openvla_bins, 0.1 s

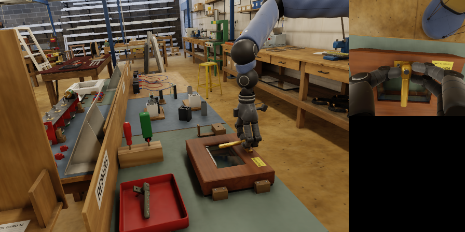R 284 111 972, 8 94 35, 15 33 -93, 20, tips 0 -23 158, 15 19 160, -15 19 160. Base. Camera 494, -9 -93 -35

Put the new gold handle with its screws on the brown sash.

128 128 128 128 128 128 46 128 126 128 128 130 128 128 130 128 128 128 128
